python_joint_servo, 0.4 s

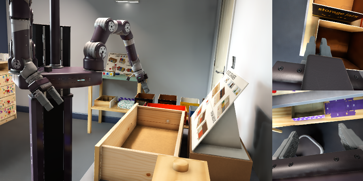R joints 11 -3 55 134 126 44 -8, 295 -108 191, 42 49 -76, 75 -66 0, 94. L joints 112 28 49 75 58 31 -118, -18 630 132, 33 33 -89, 71 -70 1, 14. Torso joints 764. Base. Camera 1354 -415 498, -80 56 -21, 56 83 6
right.servo_j([0.199, -0.045, 0.963, 2.334, 2.192, 0.761, -0.140])
right.gripper.move(0.094)
left.servo_j([1.962, 0.486, 0.848, 1.306, 1.011, 0.533, -2.064])
left.gripper.move(0.014)
torso.move(0.764)
base.move(0.000, 0.000, 0.000)

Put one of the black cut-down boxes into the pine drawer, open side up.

right.servo_j([0.201, -0.044, 0.964, 2.334, 2.191, 0.761, -0.141])
left.servo_j([1.931, 0.559, 0.878, 1.227, 1.073, 0.505, -2.101])
